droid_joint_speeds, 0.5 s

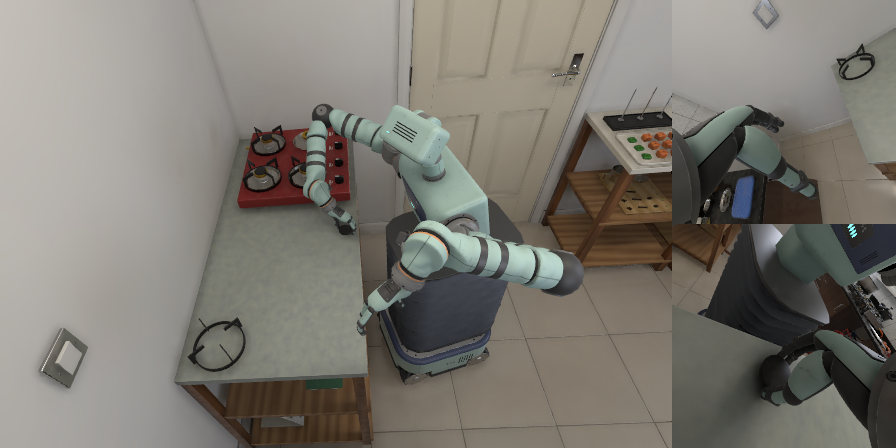R joints 102 74 -104 125 -68 61 77, 341 -159 14, 0 0 -100, -71 70 0, 43, tips 13 11 104, 20 67 105, 6 67 105. L joints 62 134 -19 106 144 -94 59, 400 428 385, 0 0 -100, -97 -25 0, 81, tips 13 10 103, 18 -89 104, 3 -90 105. Torso joints 155. Base. Camera 530 816 1118, -11 -67 -73, -96 26 -9

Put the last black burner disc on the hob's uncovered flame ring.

[0.18, 0.17, 0.04, 0.10, 0.12, 0.06, 0.15, 0.65, 0.000, 0.000, 0.000, 0.000, 0.000, 0.000, 0.000, 0.000, 0.000, 0.00, 0.00, 0.00, 0.00, 0.00, 0.00, 0.00, 0.00, 0.000, 0.000, 0.000, 0.000, 0.000, 0.000, 0.000, 0.000, 0.000, 0.000, 0.000, 0.000, 0.000]
